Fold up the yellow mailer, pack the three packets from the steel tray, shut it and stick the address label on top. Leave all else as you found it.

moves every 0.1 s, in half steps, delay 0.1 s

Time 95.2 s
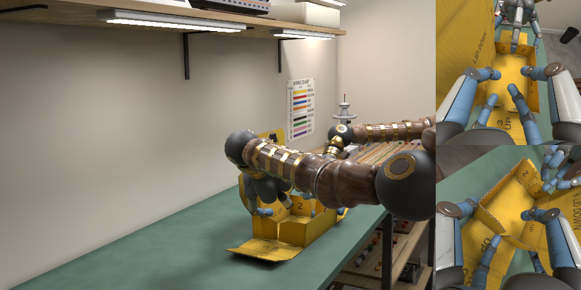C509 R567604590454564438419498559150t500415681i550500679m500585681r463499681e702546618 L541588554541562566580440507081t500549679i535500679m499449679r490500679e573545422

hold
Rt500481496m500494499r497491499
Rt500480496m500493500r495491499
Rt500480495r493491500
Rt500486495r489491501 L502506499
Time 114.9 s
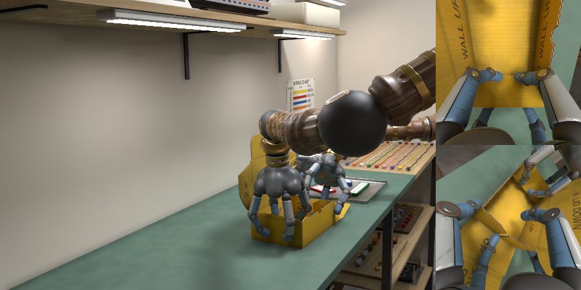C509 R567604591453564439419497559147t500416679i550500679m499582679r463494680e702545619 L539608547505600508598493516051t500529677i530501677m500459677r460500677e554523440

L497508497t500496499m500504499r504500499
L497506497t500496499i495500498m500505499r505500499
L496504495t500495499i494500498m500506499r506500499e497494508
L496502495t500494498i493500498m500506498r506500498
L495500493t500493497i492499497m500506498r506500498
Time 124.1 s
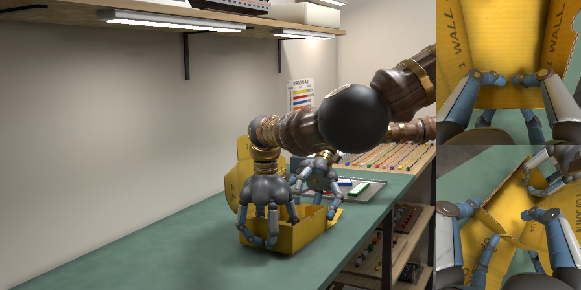C509 R558604579453564439420498559150t500415679i550500679m501584677r463494680e695547617 L528606533501600502599498516033t500528675i525501674m499475674r476499674e552519431

L506408493498500501500t500512504i527498508m501478508r475501508e478456493
L508422493496524501500t500504501i516498503m500495501r494500501e480456499
L510460494498564501500i504499500m500504498r504500498e482460503
L510486494498592501500i493500498m500506497e484462504
L510494494498602501500i490501498m500504499r504500499e487466505
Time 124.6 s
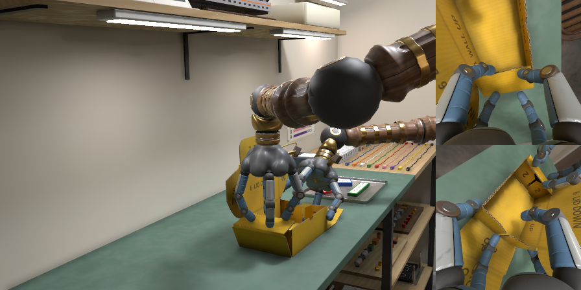C509 R558604578453564439420498559148t500415679i550500679m501582678r462495680e695546617 L529591531500600501597500474062t500540679i549499681m500459679r458500679e547508428

L509494495498578501500i491501498m500501500e490474506
L506496498498536501500
L502498499
hold
hold
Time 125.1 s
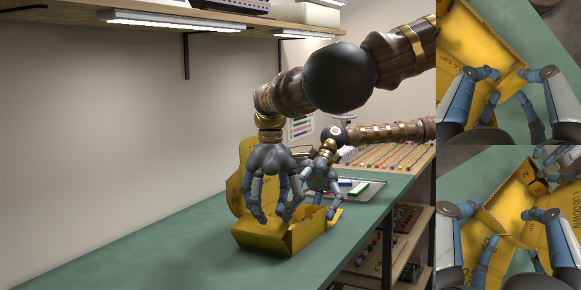C509 R558604578453564439420498559147t500415679i550500679m501582678r462495680e695546617 L530590531500600500581500442061t500540679i540500679m500460679r460500679e546504429

hold
hold
L502500499
hold
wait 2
L504464499t500505500i505500500m500494500r494500500
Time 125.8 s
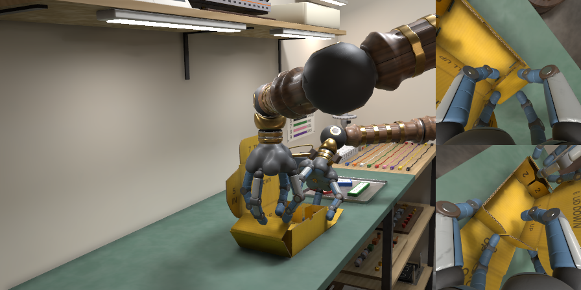C509 R558604578453564439420498559147t500415679i550500679m501582678r462495680e695546617 L530590531500600500581500442061t500540679i540500679m500460679r460500679e546504429

L502436495502494499500t500509500i510500500m500488499r490500500
L492450486507476491500m500491500
L480484476510460481500e511518466
L474500471513452478500e515528462
L474500471515450477500e520532456
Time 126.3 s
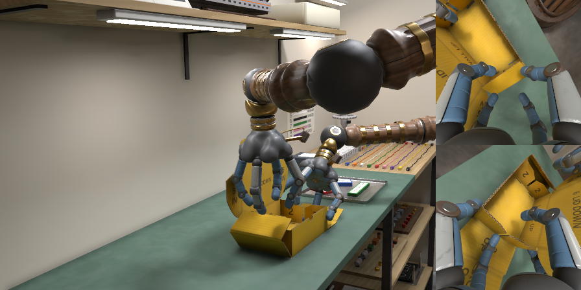C509 R558604578453564439420498559147t500415679i550500679m501582678r462495680e695546617 L527581527510599508594494465080t500549679i550500679m500450679r451500679e547505420

L476500471515450477500
L477500473514450480500
L477500473514450480500
L479502472516454479500
L480524471525472476500e538552464
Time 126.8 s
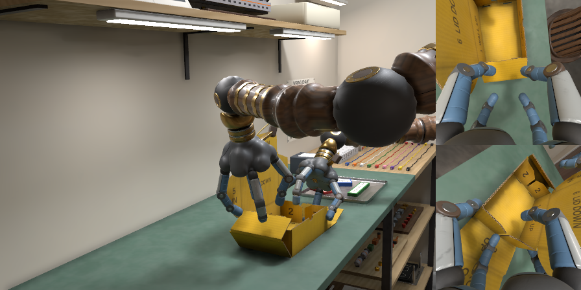C509 R558604578453564439420498559147t500415679i550500679m501582678r462495680e695546617 L520581520522593529596475509080t500549679i550500679m500450679r450500679e555516407

L480548471536490471500e545566477
L482558470542500471500e547574495
L484558476543500473500e542568514
L496554491533500479500e528552528
L508546505520500486500e514536531
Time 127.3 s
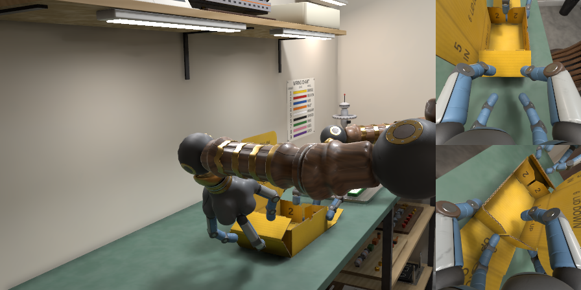C509 R558604578453565440420498559147t500415679i550500679m501582678r462495680e695546617 L516595514542568560586448499080t500549679i550500679m500450679r450500679e567534406

L510524509510500494500
L504506505
hold
L503498501498500501500
Lt500514500i509500500m500507501r506500501
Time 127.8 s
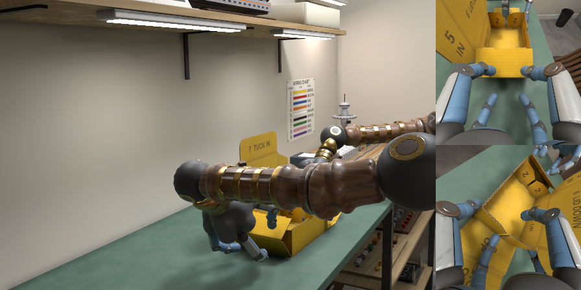C509 R558604578453564439420498559147t500415679i550500679m501582678r462495680e695546617 L517598516544564563584446497080t500549679i550500679m500450679r450500679e568536408

Lm500505501
Lt500512500i509500500m500505501r511500497
Li509500500m500506501r513500496
Lr512500496
Lm500506501r512500495
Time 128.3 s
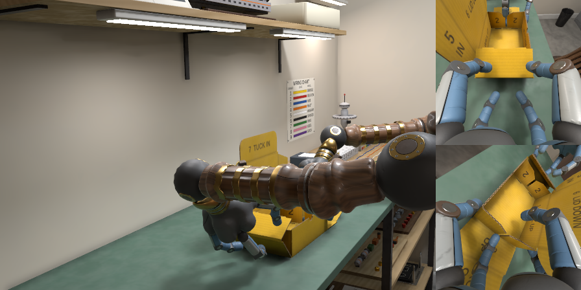C509 R558604578453564439420498559147t500415679i550500679m501582678r462495680e695546617 L517598516544564563584446497086t500564679i563500679m500458681r465500676e568536408

Lm500506501r512500495
Lm500506501r512500495
Lm500507500r511500494
Lm500508499r511500494
Lm500509498r511500493
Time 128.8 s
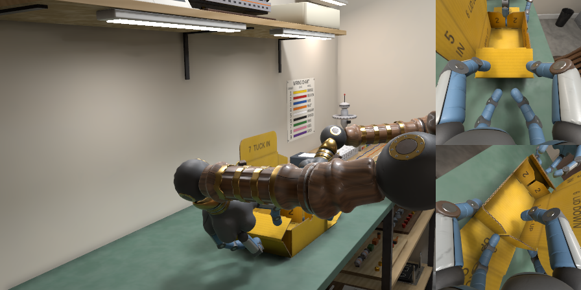C509 R558604578453564439420498559147t500415679i550500679m501582678r462495680e695546617 L517598516544564563584446497077t500564679i565500679m500468682r483500668e568536408

Lm500510498r510500493
Lm500507498r510500493
Lr510500493
L503502503r509500492
L505504507r509500492
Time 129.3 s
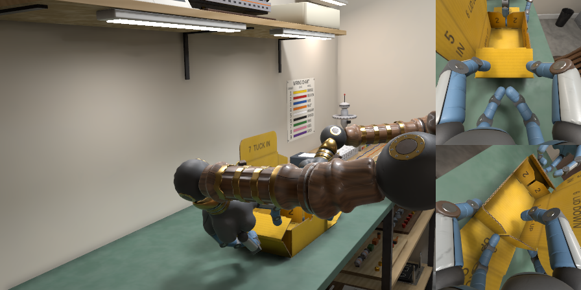C509 R558604578453564439420498559147t500415679i550500679m501582678r462495680e695546617 L517599516544564563584446497068t500564679i565500679m500477679r498500657e568536408

L507506508r509500492
L507506506r508500491
L507506506r508500491
L508506510r507500491
L516506520r507500491
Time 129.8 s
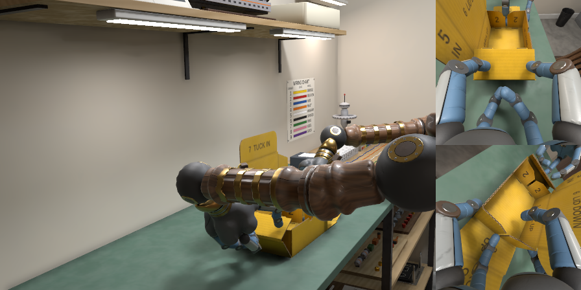C509 R558604578453564439420498559147t500415679i550500679m501582678r462495680e695546617 L519601518544564563584446497068t500564679i565500679m500477679r510500644e568538409

L522504530r507500491
L525500533r506500490
L525494531r506500490
L521490528497502503500i500500499r505500490e491492510
L521486526493502505500r505500490
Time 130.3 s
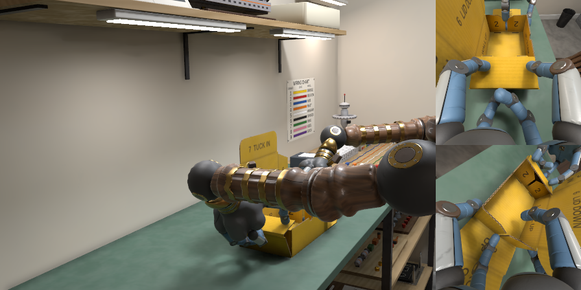C509 R558604578453564439420498559147t500415679i550500679m501582678r462495680e695546617 L524600526544565562585447497068t500564679i565500679m499477679r520500629e569539411

L517486523493500505500m502502499r504500490
L516486520491500505500r504500490
L511492517480500514500i500500501m504503499r503500491
L506498517470500522500
L508500514465500526500m505503498r501500496e458450518
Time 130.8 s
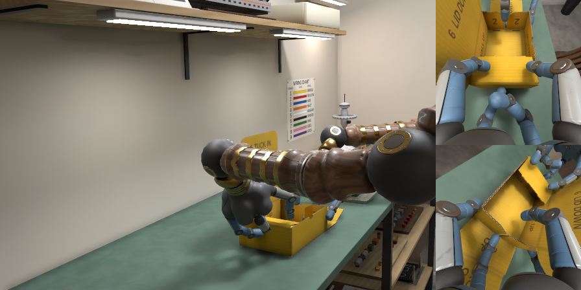C509 R558604579453564439420497559147t500415679i550500679m501582678r462495680e695546617 L527599531535579550590457505067t500564679i565500679m499478679r525500615e564533412

L509504514463500527500m506503499e457446527
L511506511463502527500m507502499e457450540
L511508511462502525500m507501500e460454552
L509508512464500524500i500500499m507500500e465458559
L508508510468500523500m505499501e472464560
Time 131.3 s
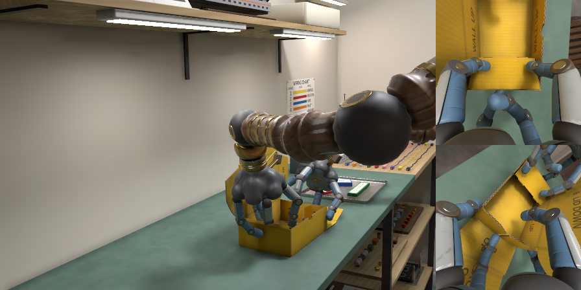C509 R558604579453564440420497560147t500415679i550500679m501582678r462495680e695546617 L528601532513597518597484516067t500564679i565500679m502478678r526500613e554520421

L507506506482502513500m503499501
L503504503493502505500m501499501
Lm500500501
Lm499501500
Lt500487500i492500501m498502499
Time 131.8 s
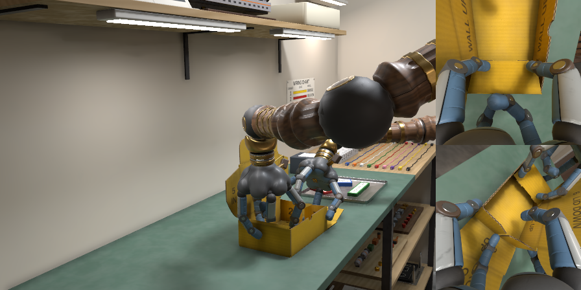C509 R558604579453564440420497560147t500415679i550500679m501582678r462495680e695546617 L528602533506599510598492516069t500564679i565500678m500476680r526500613e552517426

Lt500494504i495500502m498504497
Lt500494504
Lt500494503m500504497
L502498499t500493503m502504498
Lt500493502m504503498
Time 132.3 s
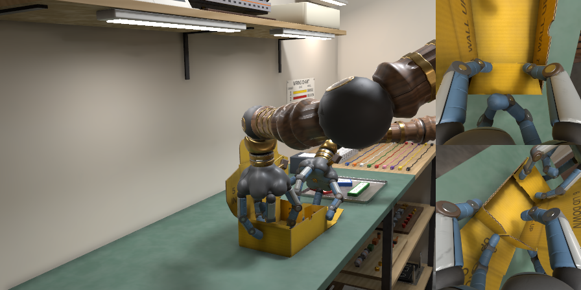C509 R558604579453564440420497560147t500415679i550500679m501582678r462495680e695546617 L528602533507599510598492516056t500554684i560500680m498478678r526500613e552517426

Lt500492502m505503499
Lt500492502m506502500
hold
hold
hold
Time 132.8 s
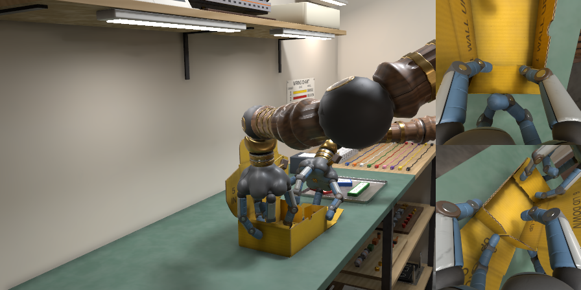C509 R558604579453564440420497560147t500415679i550500679m501582678r462495681e695546617 L528602532507599510598492516049t500546688i560500680m501478679r526500613e552517426

L503500501500500500500
hold
Lt500479495i489500499m499500500
Lt500481496i495500502m498500500
Lt500485496i495500502m497500499
Li495500502m499502499
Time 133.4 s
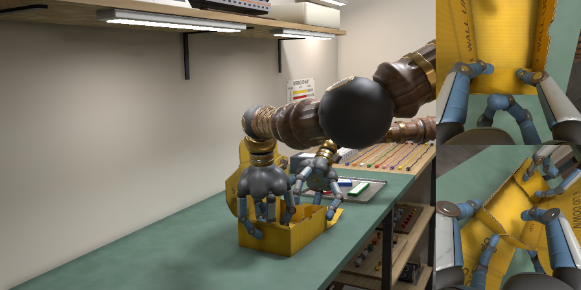C509 R558604579453564440420497560147t500415679i550500679m501582678r462495680e695546617 L528602533507599510598492517034t500530684i554500681m498476679r526500613e552517426

Li495500501m502503498
Li495500501m504505498
Li494500501m506506498
Lm507507498
hold
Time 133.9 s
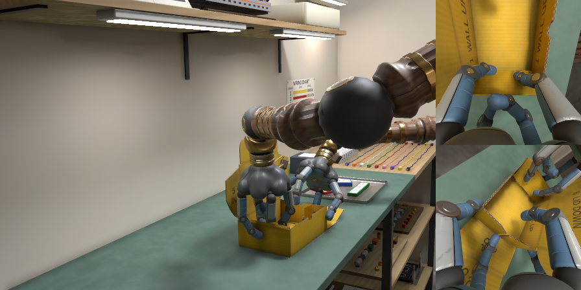C509 R558604579453564440420497560147t500415679i550500679m501582678r462495681e695546617 L528602533507599510598492517032t500529684i547500683m500478679r526500613e552517426

hold
Li494500501m499499500
L503498501m499498500
Li494500501m498497500
Li494500500m500499499
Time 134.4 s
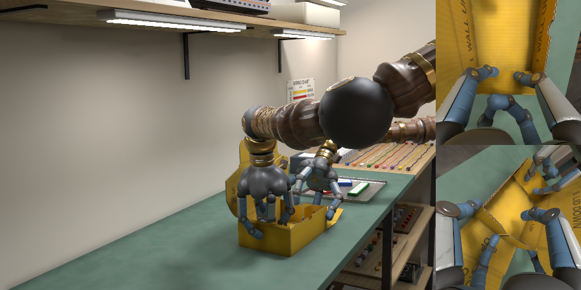C509 R558604579453564440420497560147t500416679i550500679m501582678r462495681e695546617 L528602533507599510598492517032t500528684i541500684m499476679r526500613e552517426

Li494500500m502501499
Li494500500m504503499
Rt500493500m500507500r498499500
Rt500490499m500509499r496499500
Rt500488499m500511499r494498501 Li492500499m501502500
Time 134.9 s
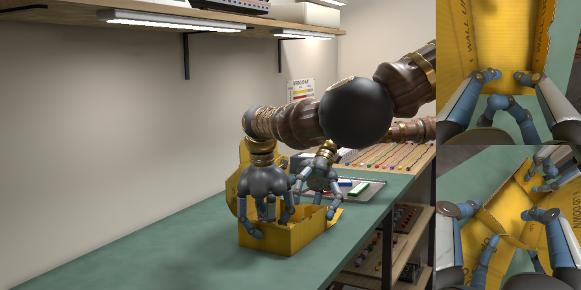C509 R558604579453564440420497560156t500411679i550500679m501586678r463495680e695546617 L528602533507599510598492517032t500528683i533500685m499476679r526500613e552517426

Rt500491499m500506500r491498503 Li492500498m502503500
Rt500501500m500499500r489498503 Li491500498m502504500
Rt500507501m500495501r487498503 Li491500497m503505499
Rt500508501m500494501r487498503 Lt500498499m504506498
Rr487499503 Lt500494498i493498498m505506497
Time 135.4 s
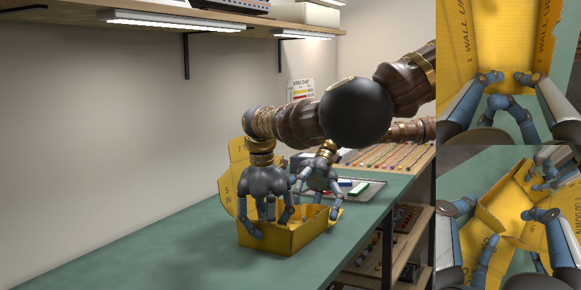C509 R558604579453564439420497559163t500407679i550500679m501590678r462494680e695546617 L528602533507599510598492517031t500527683i526501683m499477680r526500613e552517426

Rt500504500m500497500r487499503
Rt500505500m500495500
Rm501494499
Rt500504501m501493500r488499502
Rt500504502m501492500 L502498499
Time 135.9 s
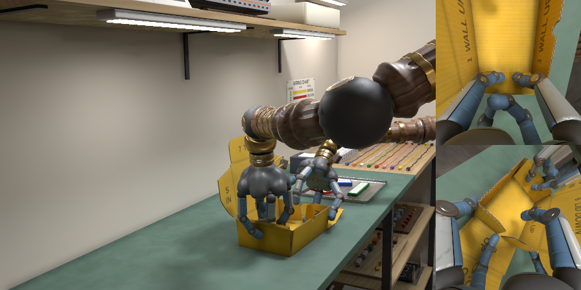C509 R558604579453564439420497559160t500409678i550500679m501588677r461494681e695546617 L528602533507599510598492517027t500524682i524500683m500478679r526500613e552517426

Rt500503502m501490501r489499502 Lt500487497i491500496m500500499
Lt500489498i489500496
Lt500488497i490500496m501500498
Lt500483493i492499497m502502498
Lt500479489i493499497m503505497
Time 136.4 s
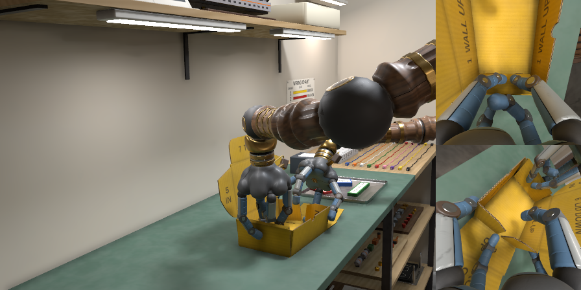C509 R558604579453564439419498559159t500409680i550500679m501588677r462494681e695546617 L528602533507599510598491516023t500517682i517501681m499475679r526500613e552517426

Lt500481489i493500497m504509497
Lt500487491i493500497m505508498
hold
hold
Lt500502499m501508498
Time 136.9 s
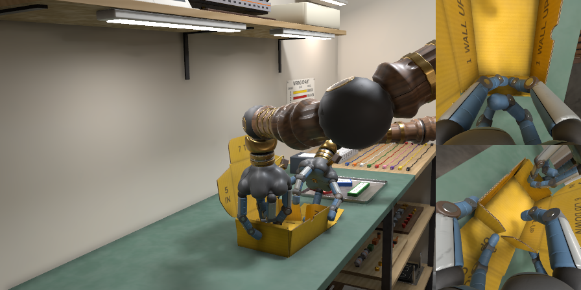C509 R558604578453564439420498560159t500409680i550500679m501587677r462493681e695547617 L528602533507599510598492517018t500511679i513500680m499474680r526500613e552517426

Lm502509497
Lt500502499m503510497
Lt500498498m505510496
L502500499t500494497m506510495
L502506499494500502500t500490497m507510495
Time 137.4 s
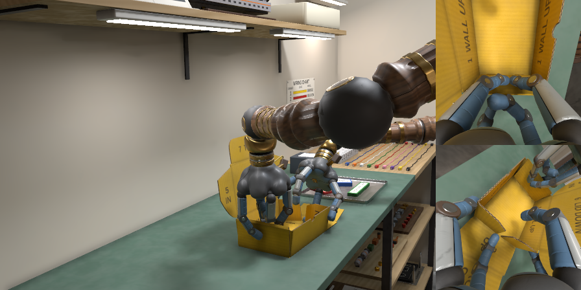C509 R558604578453564439420498559159t500409680i550500679m501587678r462493681e695547617 L528602533507599510598492517019t500516679i513503679m499477679r526500613e552517426

L504512500490500506500
L505518502488502509500t500496500m501500500
L505524502490502508500t500496499m501499500
L503526501491500505500t500495497
L502520499493500505500t500494496m504501500
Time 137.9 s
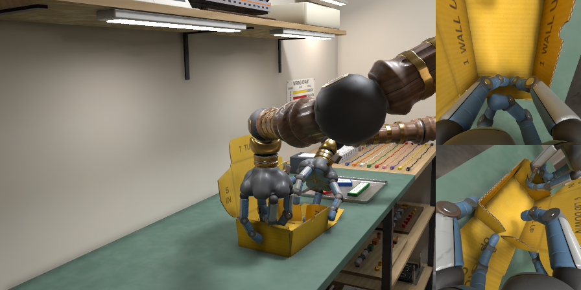C509 R558604578453564439420498559159t500409680i550500679m501587678r462493681e695547617 L528606533501600501599499517017t500512680i512501679m498476679r526500612e551517432

L502520499493500505500t500496496m506503499r500500502
L502524499493500505500t500496496m508505498r499500505
L502528499493500505500
L503534501494502502500e501504525
L503538501494502502500t500495498m499502500r497500510
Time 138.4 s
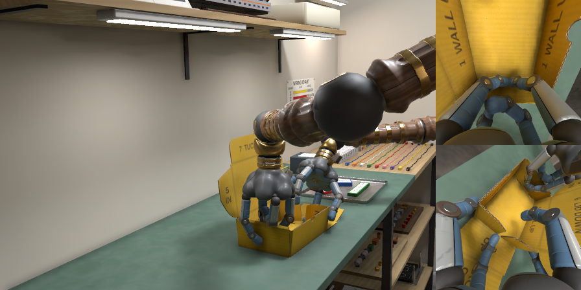C509 R558604578453564439419497559159t500409680i550500679m501587678r462494681e694546616 L528607532496600496598504517016t500512677i512501679m501477679r528500606e551516435

L503542503493500503500t500489494m498503499
L503540501t500491495m498504499r497500511
Rt500501498m500499500r498500500 L501538502t500494495m500506498r497501511
Rt500501497r497500500 Lt500494496m501507498
Rt500500497m501498501r495500501 Lm503507497r497502511
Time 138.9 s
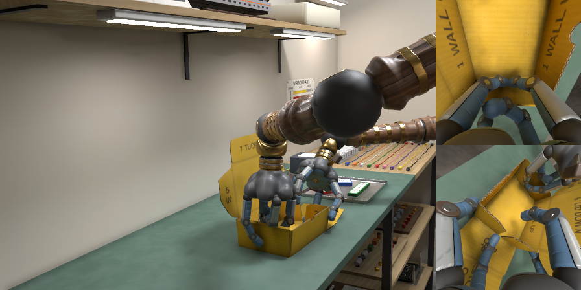C509 R558604578453564439419497559159t500410678i550500679m501589677r463495680e694546616 L528608533494600494598507517014t500511677i511500679m498478679r528500601e550515437

Rt500499498m501496501r492499502 L501534502t500497499i497500499m501500500r498500509
Rt500498501m500494502r489498503 L501524502500500496500t500499500i499500500r499500504
Rt500500502m499493501r487498503 L500512500504500494500t500500499i500499500m500499500r499500502
L500502500508500493500t500501499i501500500m500499500
L502490499508500493500t500501499i502500500m501498500r498499505
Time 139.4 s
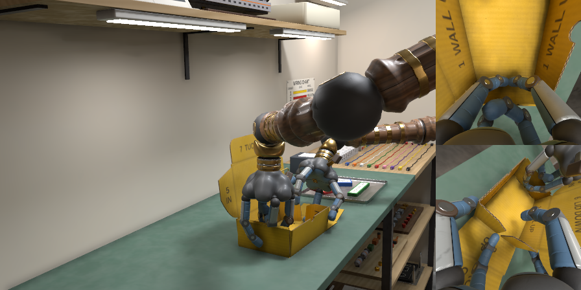C509 R558604579453564439420497559159t500408678i550500679m501586679r463492680e695547617 L528608533498600498599502517017t500513678i512500679m497477680r527500599e551516435

Rt500504501m499501499r496503501 L503488497t500502500i503500500m502497500r497499505
Rt500506502m499502499r494505502 L503486497t500511501i509499499m502495499r487499529
Rt500506502m499502498r491506502 L501468497t500513499i516499499m502489499r473500550e493482498
Rt500505502r487506503 L499446498t500519499i523499498m502485499r456500559e488472496
Rt500503501m499498500r487504503 L500436496t500518500i526498497m501483500r432501553e487470494
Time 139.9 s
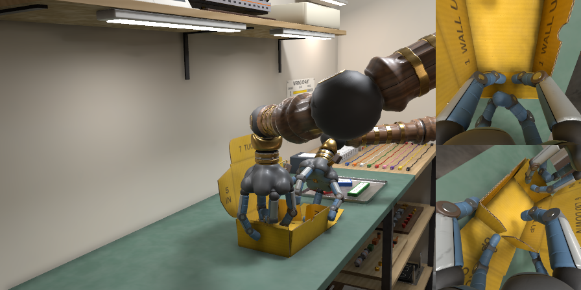C509 R558604578453564439419498559160t500411680i550500679m500590677r463496680e695547616 L528600533500600500599500517043t500528677i529501678m499466679r505499648e549513432

Rt500501500m499494501r487502503 L500436496500508500500t500511501i522498497m501489500r445501530e487468494
L504458494500544500500t500503500i512499500m500496500r451501516e488468496
L510482494499582498500t500499500i498500502m500501500r480500505e489468498
L514494492499598498500t500501501i492501503m500503500r498500501e489470500
L514496492500594500500m500504500r509500499e491472499
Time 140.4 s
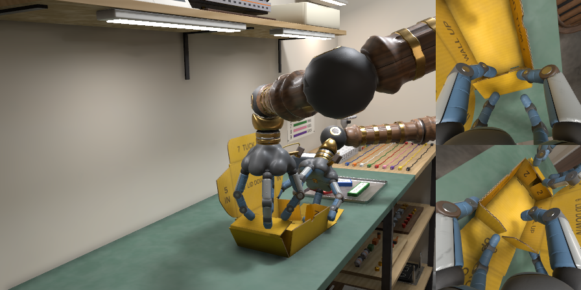C509 R558604578453564439419498559161t500410680i550500679m500590677r462495680e695547617 L530591531500600500594500465062t500538678i544499678m500457679r444500680e546504429

L509496495500558500500r509500499
L504498499500520500500r507500499
Lr506500500
Lr505500500
Rt500493499m500491502r497498500 Lr505500500
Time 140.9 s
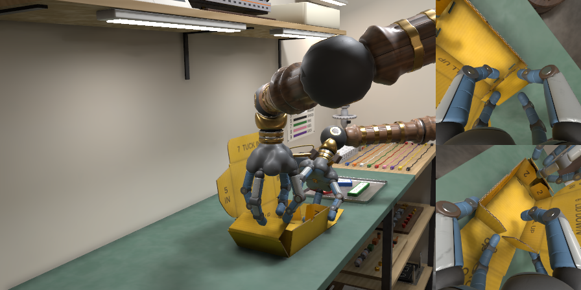C509 R558604578453564439419498559161t500410680i550500679m500590677r462495680e695546616 L531590531500600500581500442060t500540679i540500679m500460679r456500679e545502429

Rt500490499m501492502r495497501 Lr504500500
Rt500489498m501491502r493496501 Lr503500500
Rt500492499m500490502r489497503
Rt500498500m500489502r487499503
Rt500505502m499488501r487501503
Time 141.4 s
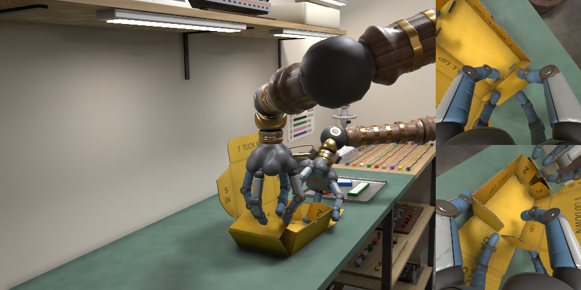C509 R557604579452564439420497560171t500395678i550500679m500586679r463492680e695547616 L530590531500600500582500442060t500540679i540500679m500460679r460500679e545502429

hold
Rt500511501m500497500r497502501
Rt500515501m500497500r495503501
Rt500516501r492504502
Rt500513500m499494500r489504502
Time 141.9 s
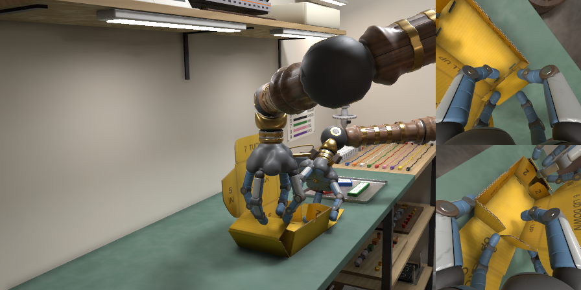C509 R558604578453564439420497559157t500408679i550500679m501585679r463494680e695547616 L531590531500600500582500442060t500540679i540500679m500460679r460500679e545502429

Rt500506501m499491500r488503503
Rt500498502m498488501r487502503
hold
hold
hold
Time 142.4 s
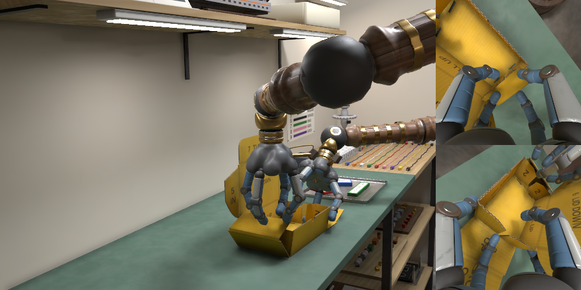C509 R558604578453564439420497559156t500407680i550500679m500582679r462494681e695546616 L531590531500600500582500442060t500540679i540500679m500460679r460500679e545502429

hold
L496464500500502500500t500507500i506500500m500494500r494500500
L487436501501500497500t500511500i510500500m500490500r490500500
L480450488505482490500t500509500
L476484475511462483500t500504500i505500500e507514467
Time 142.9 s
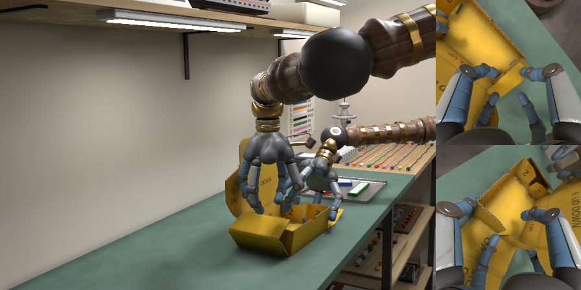C509 R558604578453563439420497559156t500406680i550500679m500582679r462494681e695547616 L528581530503600501584498446078t500549679i548500679m500452679r452500679e545499427

L471498470514452480500m500497500e513528456
L471500468515448477500e518534457
L473500469515448477500e520536458
L476500471513450478500m500500501e521534460
L476500471513452478500m500501500
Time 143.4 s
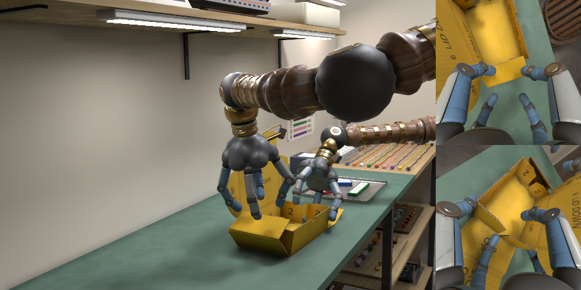C509 R558604578453564439420497559156t500406680i550500679m500582679r462495681e695547616 L521581523519596520598483490081t500550679i550500679m500449679r450500679e550507413

L474504471515454477500
L479524472524472474500
L480546471536492471500
L480560471542500471500
L484560476541500472500e534564517
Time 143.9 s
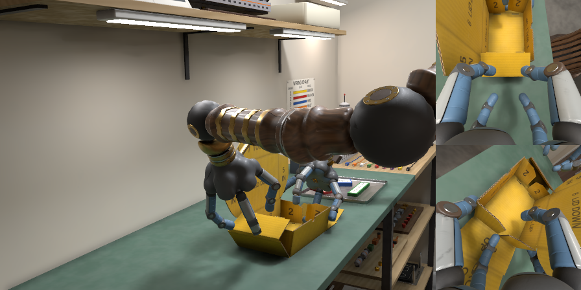C509 R558604578453564439420497559156t500406680i550500679m500582679r462495681e695547616 L514589516536579549590457503080t500550679i550500679m500450679r450500679e561525406

L496554491532500477500e521546528
L507544506520500486500
L510524509510500494500
L506506504
hold
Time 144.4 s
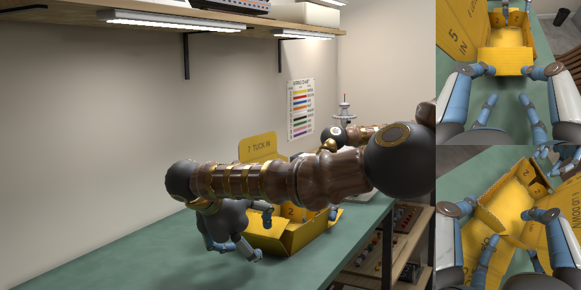C509 R558604578453564439420497559156t500406680i550500679m500581679r462494681e695547617 L515598516546564562584446494080t500550679i550500679m500450679r450500679e565533410

hold
Lt500515500i509500500m500505501r505500501
L503498501
Li509500501m500505502r511500498
Li509500500m500505501r512500496
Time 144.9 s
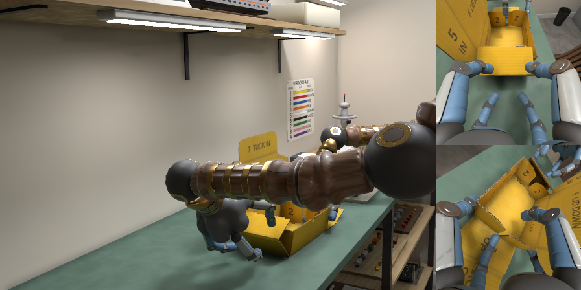C509 R558604578453564439420497559156t500406680i550500679m500581679r462494681e695547616 L515598516546564562584446494090t500564679i558500679m500454680r456500679e565533410

Lm500506501r512500496
Lm500506501r512500495
Lm500506501r512500495
Lm500506501r512500495
Lm500507500r511500494
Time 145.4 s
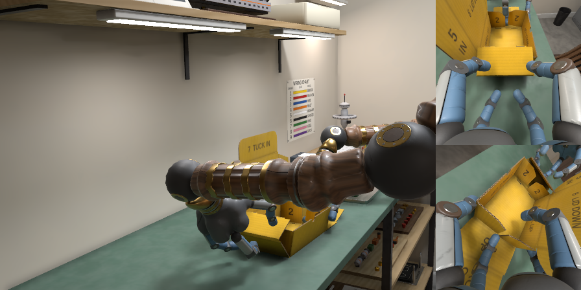C509 R558604578453564439420497559156t500406680i550500679m500581679r462494681e695547616 L515598516546564562584446494083t500565679i565500679m500463682r475500672e565533410

Lm500508499r511500494
Lm500509498r511500493
Lm500509498r510500493
Rt500498498m500505499r498499500 Lm500508498r510500493
Rt500495497m501508499r497499500 Lr510500492
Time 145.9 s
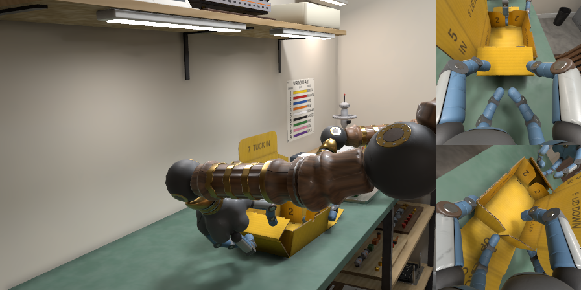C509 R558604578453564439420497559157t500406680i550500679m500582679r462494680e695547616 L515598516546564562584446494070t500565679i565500679m500475680r491500661e565533410

Rt500493497m501510499r495499501 Lr509500492
Rt500494498r491499502 Lr509500492
Rt500498500m500495501r488500503 Lr508500492
Rt500504503m500488502r487500503 Lr508500491
Lr508500491
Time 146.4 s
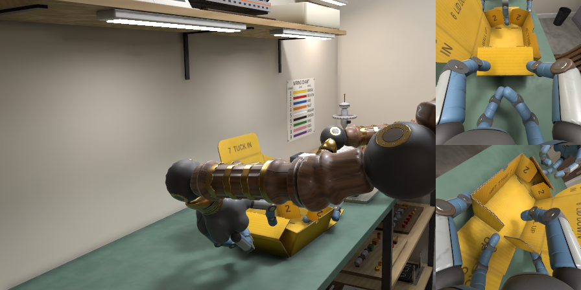C509 R558604579453564439420497559176t500397677i550500679m500592678r464494680e695547617 L515598516546564562584446494068t500565679i565500679m500478679r504500649e565533410

Lr507500491
Rt500513502r495501502 Lr507500491
Rt500516501r492501502 Lr506500490
Rt500517501r490501503 Lr506500490
Rt500511500r488501503 Lr506500490
